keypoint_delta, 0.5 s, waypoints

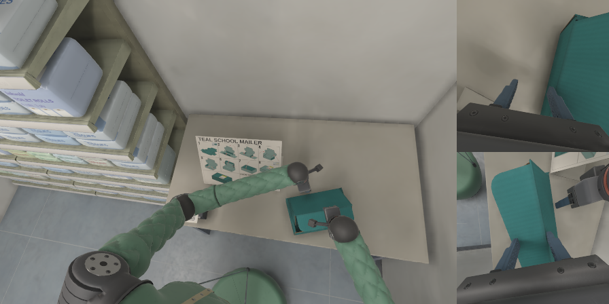R 184 1134 212, -5 93 37, -12 -38 92, 55. L 125 1234 388, 23 97 8, 14 5 -99, 60. Base. Camera 1325, -17 89 42, 98 19 0

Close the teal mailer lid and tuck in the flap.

R496549517500498503501503495 L501525492499500499499500499 B500500500
